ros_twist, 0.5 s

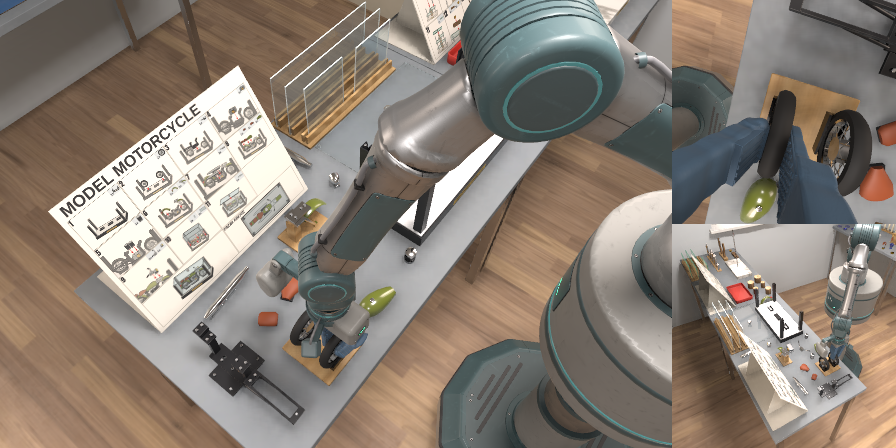R 424 340 836, -1 -1 -100, 100 0 -1, 15. Base. Camera 192 595 1706, 36 -42 -83, -78 -62 -2

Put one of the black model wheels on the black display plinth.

twist: {linear: {x: 0.001, y: -0.007, z: 0.051}, angular: {x: 0.00, y: 0.00, z: 0.00}}
gripper: {position: 0.008}
cmd_vel: {linear: {x: 0.000, y: 0.000}, angular: {z: 0.000}}
